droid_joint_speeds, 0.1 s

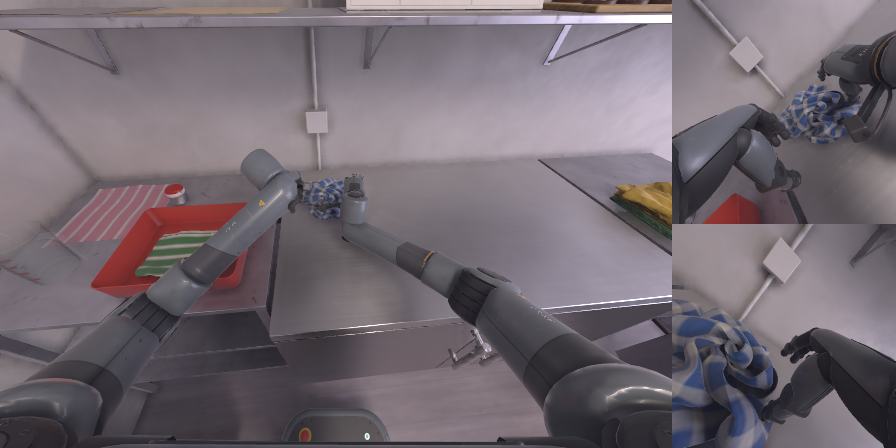R joints 49 20 -58 62 -17 -50 86, 777 -49 41, 51 -5 -86, 85 -8 51, 80, tips 18 -1 124, 28 96 125, 6 96 125, -17 96 121. L joints 37 31 -32 102 21 -79 39, 662 129 114, 10 0 -99, -99 10 -10, 50, tips 16 -13 124, 27 -80 124, 6 -79 125, -16 -80 121. Torso joints 671. Base. Head 0 46. Camera 130 1 558, 70 0 -72, 0 -100 0

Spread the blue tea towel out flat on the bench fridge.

[-0.16, 0.23, 0.08, 0.32, 0.09, 0.01, -0.14, 0.16, 0.000, 0.000, 0.000, 0.000, 0.000, 0.000, 0.000, 0.000, 0.000, 0.000, 0.000, 0.000, -0.01, 0.00, 0.01, 0.01, 0.00, 0.00, 0.00, 0.47, 0.000, 0.000, 0.000, 0.000, 0.000, 0.000, 0.000, 0.000, 0.000, 0.000, 0.000, 0.000, 0.000, 0.000, 0.000, 0.00, 0.00, 0.00]
